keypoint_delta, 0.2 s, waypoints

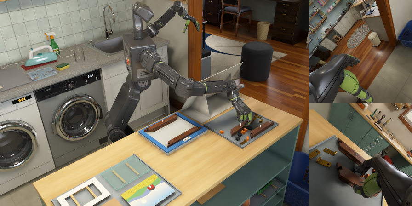R 457 1011 1471, 0 100 0, 64 0 -77, 35, tips 15 22 124, 24 72 125, 6 72 125, -10 40 66, -21 39 59. L 247 730 2342, 0 100 0, -97 0 -26, 96, tips 15 12 123, 21 -106 124, 4 -106 125, -13 -107 122, -28 -104 102. Base. Camera 1061, -3 50 86, 100 6 0

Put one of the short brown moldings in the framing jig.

R500513500503501496498501503t500500500i500500500m500500501r500500500l500500500 L500500500500500500500500500 B500500500
